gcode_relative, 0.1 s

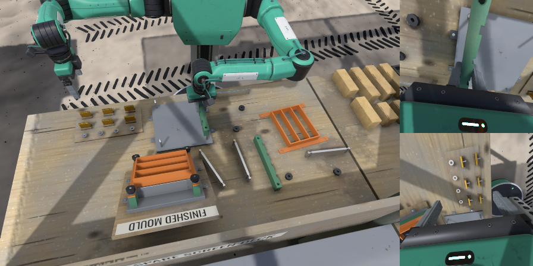R 539 -496 277, 0 0 -100, -98 -18 0, 110. L 533 -35 121, 1 0 -100, 18 -98 0, 22. Base. Camera 1189 -58 953, -54 2 -84, 1 100 1

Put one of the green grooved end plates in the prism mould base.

T2 G91 G1 X-4.6 Y2.5 Z-1.0 A0.0 B0.0 C0.0 S0.0
